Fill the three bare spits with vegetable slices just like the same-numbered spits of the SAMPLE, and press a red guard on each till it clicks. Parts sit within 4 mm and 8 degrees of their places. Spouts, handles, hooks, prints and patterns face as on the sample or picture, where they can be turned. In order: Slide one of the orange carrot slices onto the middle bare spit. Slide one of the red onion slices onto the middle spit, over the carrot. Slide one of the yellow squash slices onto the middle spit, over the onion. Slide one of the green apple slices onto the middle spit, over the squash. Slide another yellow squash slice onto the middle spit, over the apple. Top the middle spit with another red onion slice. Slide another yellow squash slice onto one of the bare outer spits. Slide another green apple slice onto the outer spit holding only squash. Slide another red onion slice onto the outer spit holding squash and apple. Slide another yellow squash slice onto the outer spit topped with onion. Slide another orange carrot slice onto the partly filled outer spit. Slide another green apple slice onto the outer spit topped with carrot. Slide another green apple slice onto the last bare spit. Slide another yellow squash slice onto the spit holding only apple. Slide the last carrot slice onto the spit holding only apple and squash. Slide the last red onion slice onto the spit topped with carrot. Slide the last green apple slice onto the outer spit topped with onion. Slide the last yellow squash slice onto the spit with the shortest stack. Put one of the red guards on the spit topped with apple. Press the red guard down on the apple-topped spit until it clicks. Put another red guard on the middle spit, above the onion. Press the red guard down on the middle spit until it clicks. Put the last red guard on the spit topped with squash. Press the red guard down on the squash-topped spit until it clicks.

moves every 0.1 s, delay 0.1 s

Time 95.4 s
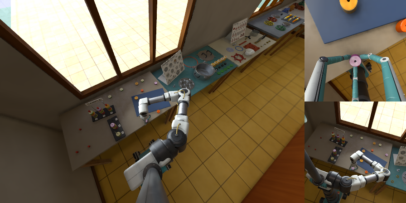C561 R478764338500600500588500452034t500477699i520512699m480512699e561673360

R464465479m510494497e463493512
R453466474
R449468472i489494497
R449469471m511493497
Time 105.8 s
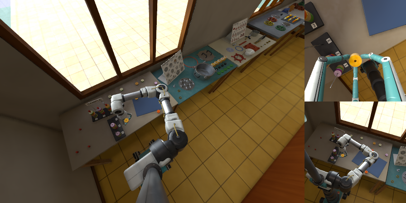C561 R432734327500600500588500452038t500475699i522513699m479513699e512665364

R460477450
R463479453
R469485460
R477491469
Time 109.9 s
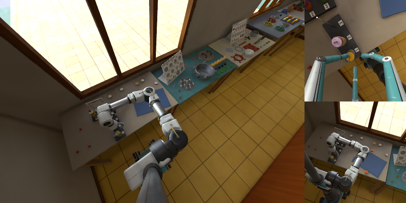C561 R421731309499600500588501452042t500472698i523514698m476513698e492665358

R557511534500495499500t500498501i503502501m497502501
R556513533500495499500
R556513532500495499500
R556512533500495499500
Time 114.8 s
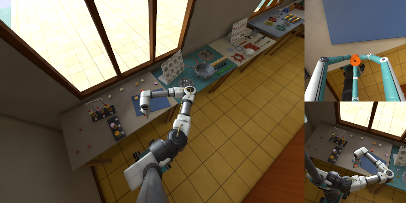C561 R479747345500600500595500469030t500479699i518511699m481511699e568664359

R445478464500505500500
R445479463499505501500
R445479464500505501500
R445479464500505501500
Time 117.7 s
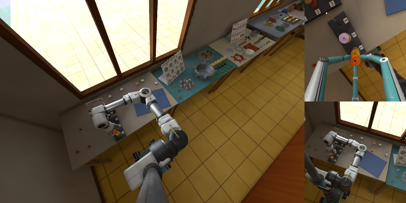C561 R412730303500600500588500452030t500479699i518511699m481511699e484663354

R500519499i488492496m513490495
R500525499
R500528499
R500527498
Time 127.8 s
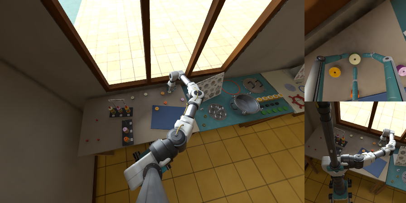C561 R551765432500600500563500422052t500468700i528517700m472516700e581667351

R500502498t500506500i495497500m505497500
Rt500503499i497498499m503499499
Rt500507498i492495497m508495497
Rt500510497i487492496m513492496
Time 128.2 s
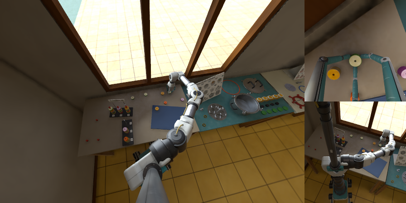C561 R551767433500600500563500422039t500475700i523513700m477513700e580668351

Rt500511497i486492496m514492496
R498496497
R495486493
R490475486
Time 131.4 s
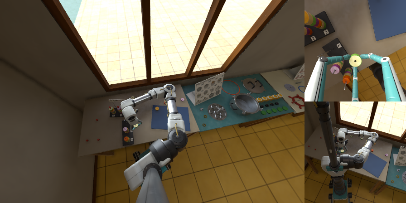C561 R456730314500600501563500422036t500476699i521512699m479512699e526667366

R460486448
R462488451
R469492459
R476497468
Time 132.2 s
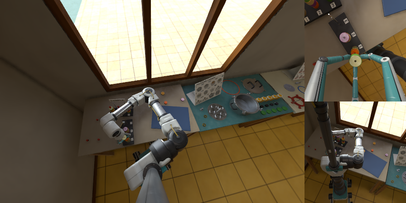C561 R436726289500600500563500422036t500477699i521513699m479512699e490666357

R500505499
R500503499
hold
hold
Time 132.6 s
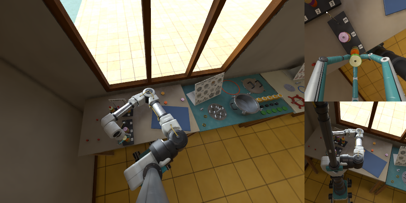C561 R436728289500600500563500422036t500477699i521513699m479512699e490668357

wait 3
R500500498
hold
hold
R499501500
R498503501
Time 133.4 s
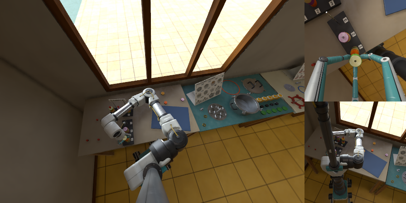C561 R436729289500600500563500422036t500477699i521513699m479512699e490668357

R498505502
R499506500
R499507499
R500507498
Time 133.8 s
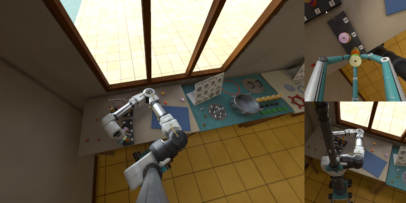C561 R436730290500600500563500422036t500477699i521513699m479512699e491668357

R500505498
hold
hold
hold
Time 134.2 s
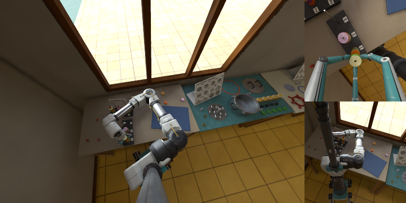C561 R436733289500600500563500422036t500477699i521513699m479512699e491670357

R499509499
R499518499
R500524499
R500521499t500507499i489495497m511494497
R500514498t500502499i496498499m504498499
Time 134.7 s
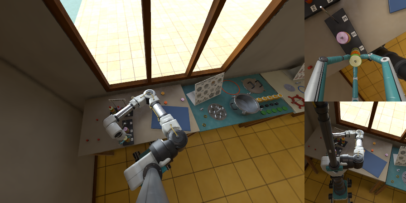C561 R436738290500600500563500422036t500477699i521513699m479512699e492672357

R500507498t500499500i501500500m499500500
Rt500499500i501501500m499501500
R500500499t500498500i501501500m499501500
Ri501501500m499501500
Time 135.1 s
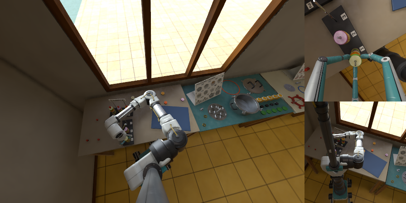C561 R436742289500600500563500422039t500475699i523514699m477513699e493675357

hold
hold
R500485499t500497500i503501500m497501500
R501472502t500492500i506503500m494503500
R504463516t500493501
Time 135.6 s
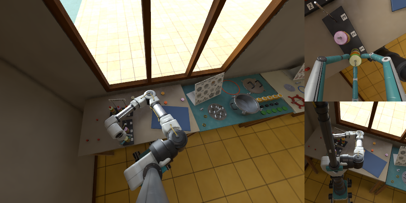C561 R436739290500600500563500422045t500471699i525515699m475514699e493674357

R510466532
R515477549m499501500
R519490558
R520502562
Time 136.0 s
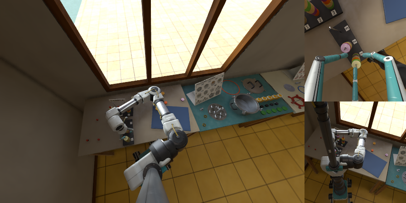C561 R440729302500600500563500422056t500466700i530517699m470517699e501667362

R519508563
R519511563
R519513562
R519513562
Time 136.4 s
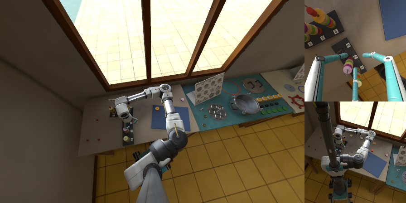C561 R446732324500600500563500422056t500466700i530517699m470517699e521666366

R519513562
R519513562
R519513562
R519513562
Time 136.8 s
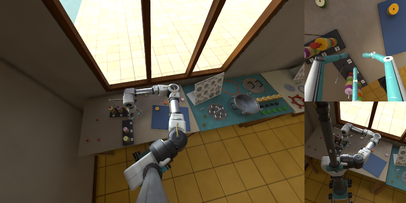C561 R453737346500600500563500422056t500466700i530517699m470517699e538667366

R519513562
R519513562
R520513562
R519512562
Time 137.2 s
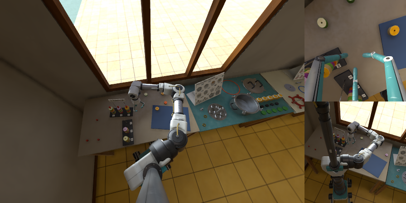C561 R460742369500600499563499422056t500466700i530517699m470517699e547667365

R520512562
R519512562e505499499
R519513562e501499500
R519512562
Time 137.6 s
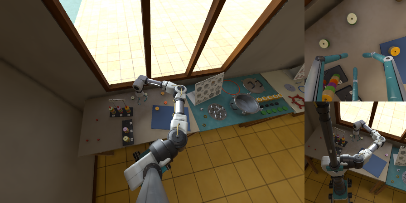C561 R467747391500600499563499422056t500466700i530517699m470517699e551667364

R519512562
R519512560
R517513555
R514513544
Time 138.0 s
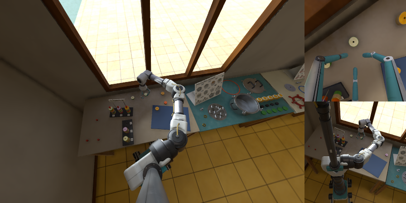C561 R473752413500600499563499422056t500466700i530517699m470517699e548667364

R510513532
R505512517
R502510506
R500507500
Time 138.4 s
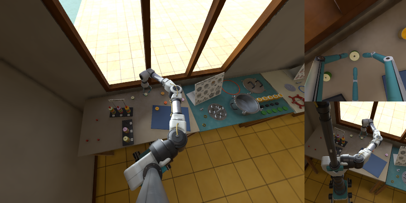C561 R477757424500600499563500422056t500466700i530517699m470517699e543669365

R500504499
R500502499
hold
R500499498
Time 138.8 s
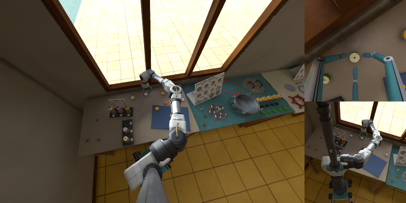C561 R477759424500600500563500422056t500466700i530517699m470517699e542670364

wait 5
R500497498
hold
hold
hold
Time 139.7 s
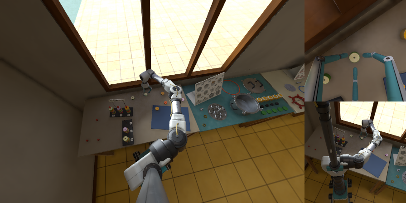C561 R477758424500600500563500422056t500466700i530517699m470517699e542670364

R498508498t500501500
R498516497t500505499i494496499m506497499
R498521496t500501500i499499500m501499500
R499518497t500504499i495497499m505497499
R499512498t500501501i499500501m501499501
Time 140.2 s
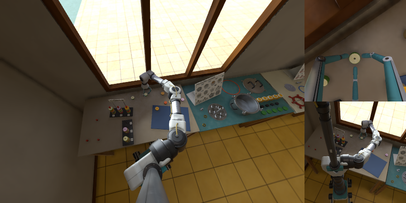C561 R477763424500600500563500422049t500469699i526515699m474515699e541672364

R500507498t500504501i497498501m503498501
Rt500504501i497498501m503498501
Rt500506500i496497500m504498500
Rt500504499i496498499m504498499
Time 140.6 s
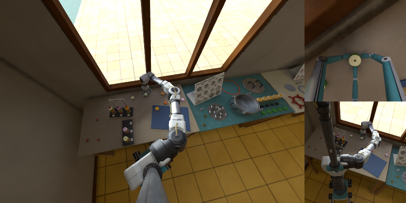C561 R477767424500600500563500422042t500472700i524514700m476514700e541674364

Rt500508497i491495497m509495497
Rt500511496i486492495m514491495
R499496498t500511497i486491496m514491496
R497486494
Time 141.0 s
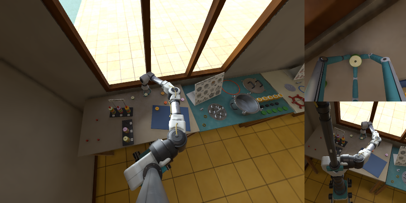C561 R477767424500600500563500422036t500476699i521513699m479513699e541674364

R494473488
R487465473
R480462460
R475464449
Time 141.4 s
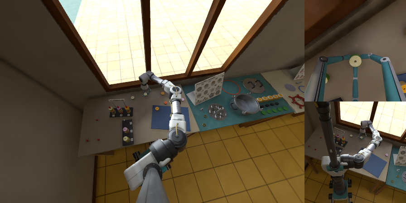C561 R475760420500600501563500422036t500476699i521512699m479512699e543671364

R473466446
R473468445
R473469445
R472468445
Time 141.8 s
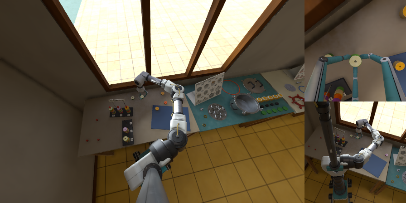C561 R466749403500600501563501422036t500476699i521512699m479512699e546667364

R472468444
R472468444
R473468445
R472469445e481490503
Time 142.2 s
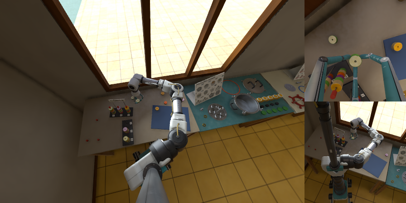C561 R456738384500600501563501422036t500476699i521512699m479512699e543664365

R473471444e477489503
R471475442
R471482441
R470488440
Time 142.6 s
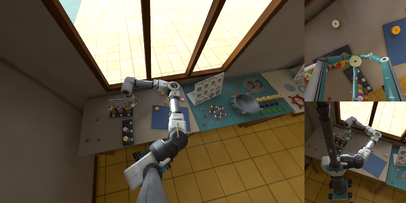C561 R446728365500600501563501422036t500476699i521512699m479512699e535661367

R470492440
R471494441i486492496
R472495444499500500500
R477498453
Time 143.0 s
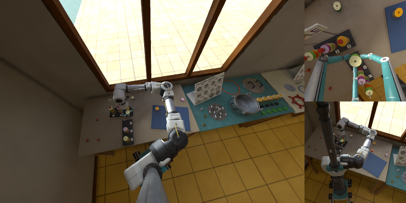C561 R436725344500600501563500422036t500476699i521512699m479512699e521660366

R483501465
R491506480
R497508491
R500508497
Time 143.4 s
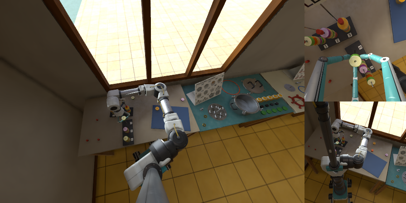C561 R430725331500600500563500422036t500476699i521512699m479512699e511662365

R500506499
R499504499
R499503499t500510498m514491495
hold
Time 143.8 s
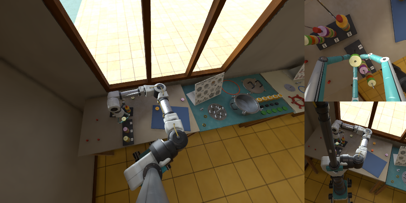C561 R430728331500600500563500422036t500476699i521512699m479512699e511663365

R500500498
hold
hold
R499501499
R498503500
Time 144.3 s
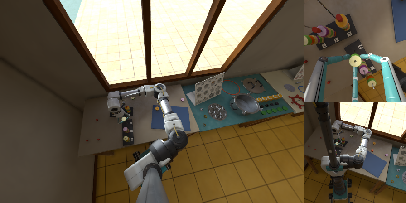C561 R430728331500600500563500422036t500476699i521512699m479512699e511663365

R498505500
R499506499
R499507498
R500509498
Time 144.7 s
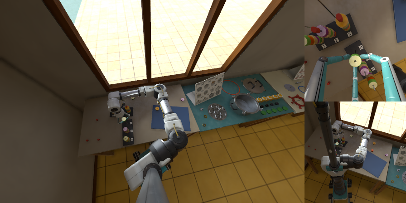C561 R429730331500600500563500422036t500476699i521512699m479512699e511664364

R500518498
R500529499
R500542499
R500550499
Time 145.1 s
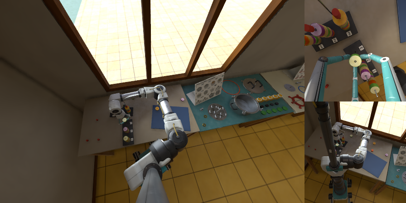C561 R429738331500600500563500422036t500476699i521512699m479512699e511667364

R500553498
R500551498
R499542498
R500533499t500508499i490494497m511494497
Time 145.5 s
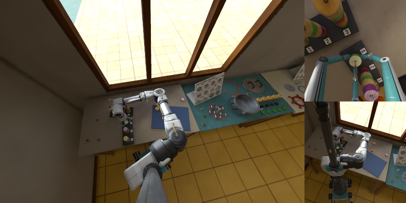C561 R429756331500600499563499422036t500476699i521512699m479512699e512676362

R500519499t500503499i496498499m504498499
R500509499t500499500i501500500m499500500
Ri501501500m499501500
Rt500498500i501501500m499501500
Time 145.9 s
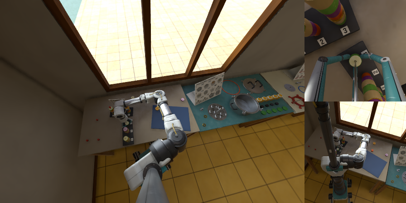C561 R429763331500600500563500422039t500474699i522513699m478513699e512681361

Rt500498500i502501500m498501500
hold
hold
R500486499t500498500i502501500m498501500
R500471499t500492500i507504500m494504500
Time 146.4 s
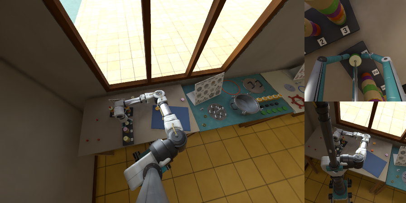C561 R429763331500600500563500422043t500472699i524514699m475514699e512681361

R500452499t500493500
R500441498e500469508
R500433498
R504434500m499500500
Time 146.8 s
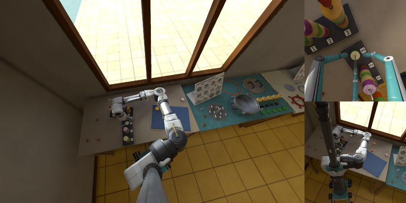C561 R429747331500600500563500422058t500465700i531518699m470518699e512674363

R518446508
R534463517
R548485524
R555502527
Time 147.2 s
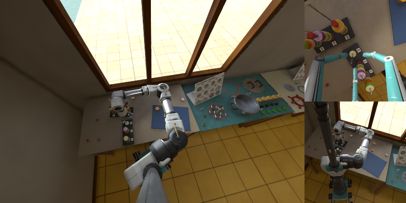C561 R437730335500600500563500422058t500465700i531518699m469518699e518664366

R557513529
R557516529
R557517529
R557517528
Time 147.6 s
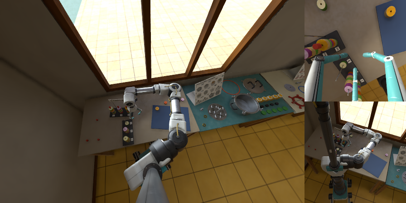C561 R456734345500600500563500422058t500465700i531518699m469518699e539664366

R557517528
R556517528
R556517528
R556517529e559493476
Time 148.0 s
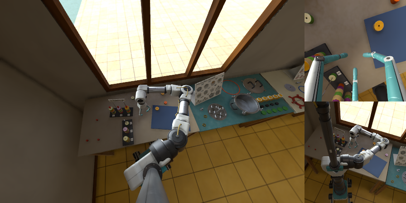C561 R476740356500600500563500422058t500465700i531518699m469518699e562665361

R557517529e555491474
R556516529e551490473
R554517527
R550517525
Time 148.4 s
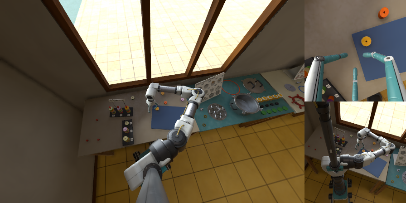C561 R496747367500600500563500422058t500465700i531518699m469518699e580663353

R541516520
R530515514
R516513507501500500500
R506511502
